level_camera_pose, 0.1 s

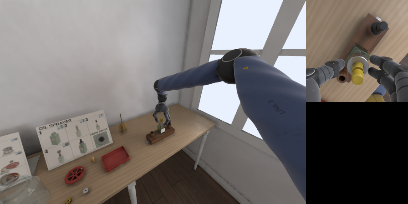R 72 554 732, 0 100 0, 90 0 -45, 53, tips 0 -38 177, 15 37 178, -15 37 178. Base. Camera 716, 0 44 90, 100 0 0
R518638433500600500590500455053t500500500i500500500m500500500 B500500500

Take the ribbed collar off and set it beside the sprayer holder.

R518639433501600500559500419053m500499500
